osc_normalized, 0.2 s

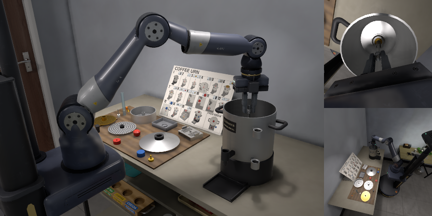R 542 -346 1043, 0 0 -100, 72 -70 0, 18. Base. Camera -342 -832 1460, 64 67 -38, 71 -70 -6

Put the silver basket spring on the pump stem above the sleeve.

[-0.001, -0.001, -0.166, 0.000, 0.000, 0.000, 0.75, 0.000, 0.000, 0.000]
